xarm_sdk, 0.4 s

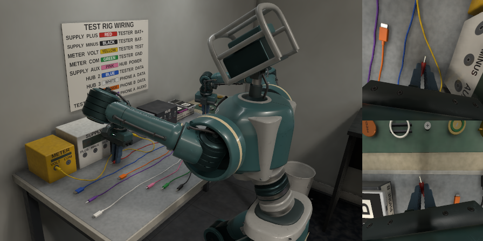R 479 -480 25, 5 -16 -99, -97 -22 -1, 9. L 488 163 16, 0 16 -99, 100 -1 0, 9. Base. Camera -299 853 611, 53 -76 -38, -81 -59 4
right.set_servo_cartesian([479.4, -479.9, 24.6, -179.4, -9.6, -77.2])
right.set_gripper_position(70)
left.set_servo_cartesian([487.8, 163.2, 15.6, 179.9, -9.2, 89.7])
left.set_gripper_position(70)
base.move(0.0, 0.0, 0.0)

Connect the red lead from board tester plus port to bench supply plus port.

right.set_servo_cartesian([479.2, -479.8, 71.4, -179.5, -9.6, -77.3])
right.set_gripper_position(1)
left.set_servo_cartesian([486.7, 142.8, 57.0, 179.9, -9.2, 89.7])
left.set_gripper_position(2)
